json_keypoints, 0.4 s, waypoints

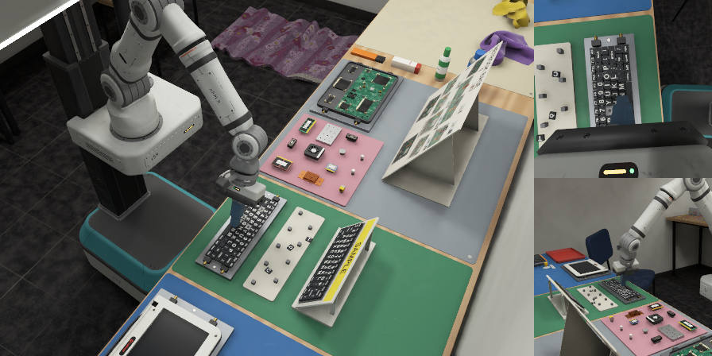R 572 -138 37, 4 -37 -93, -99 -11 0, 0. Camera 1119 -731 1085, -40 54 -74, 80 60 -1
{"arm": {"points": [567.0, -93.4, 148.8, 581.9, -136.5, 37.3, 562.0, -138.7, 37.3]}}

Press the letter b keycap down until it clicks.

{"arm": {"points": [567.3, -93.4, 139.4, 582.2, -136.5, 28.0, 562.3, -138.8, 28.0]}}
